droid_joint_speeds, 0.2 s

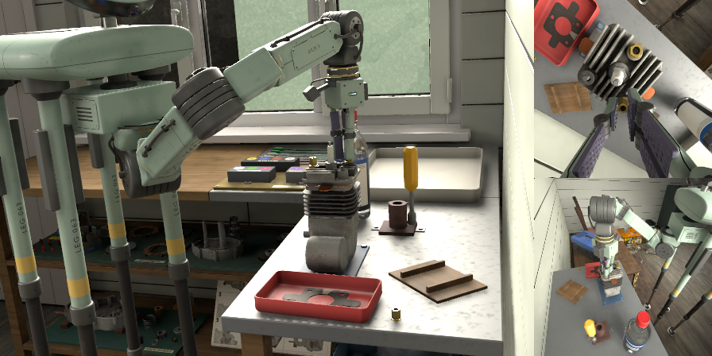R joints 23 116 -68 105 121 -102 31, 558 255 233, 0 0 -100, -86 50 0, 12. Torso joints 614. Base. Camera 1313 -813 536, -65 71 -26, 75 66 -8

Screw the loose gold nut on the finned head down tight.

[-0.03, -0.05, 0.03, 0.00, -0.03, -0.04, 1.46, 0.94, 0.002, 0.000, 0.000, 0.00]
